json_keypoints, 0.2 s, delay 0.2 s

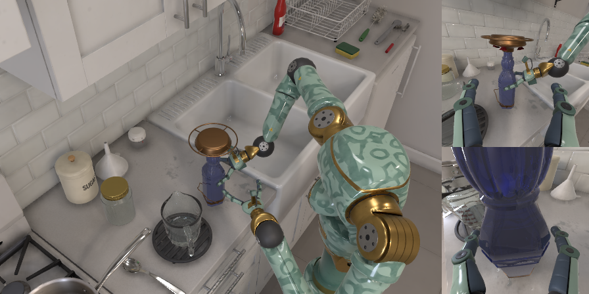R 315 -297 124, 91 16 -38, 17 -99 0, 83, tips 0 -48 96, 0 48 97. L 261 -143 224, 21 -98 -7, -98 -21 0, 83, tips 0 50 96, 0 -49 97. Camera 439 616 1128, -11 -71 -70, -99 15 1
{"right": {"points": [205.9, -315.9, 169.5, 306.6, -246.0, 124.1, 324.2, -347.7, 124.1], "thumb": [0.0, -47.9, 96.3], "index": [0.0, 47.7, 96.5]}, "left": {"points": [235.8, -26.1, 232.6, 210.2, -153.9, 224.6, 311.2, -132.5, 224.3], "thumb": [0.0, 49.6, 96.4], "index": [0.0, -49.3, 96.7]}}

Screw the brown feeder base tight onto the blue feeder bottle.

{"right": {"points": [199.6, -316.9, 171.4, 299.8, -247.0, 125.2, 317.4, -348.6, 124.8], "thumb": [0.0, -47.7, 96.4], "index": [0.0, 47.4, 96.9]}, "left": {"points": [235.7, -26.1, 232.6, 210.1, -153.9, 224.6, 311.0, -132.5, 224.4]}}
